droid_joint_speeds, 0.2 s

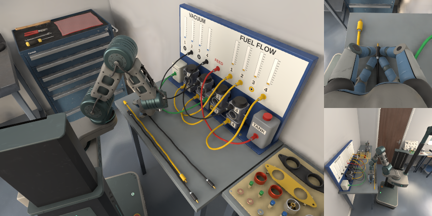R joints 73 39 26 140 -44 39 25, 241 -346 22, 68 23 -69, -23 -83 -51, 17, tips 0 -20 157, 19 0 158, 0 16 156, -17 0 156. Torso joints 549. Base. Camera -591 -283 800, 70 -14 -70, -26 -96 -7

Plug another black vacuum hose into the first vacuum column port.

[0.00, 0.00, 0.00, 0.00, 0.00, 0.00, 0.00, 0.93, 0.000, 0.019, 0.005, -0.020, 0.000, 0.000, 0.000, -0.022, 0.002, 0.015, 0.000, 0.000, 0.000, 0.000, 0.000, 0.00]
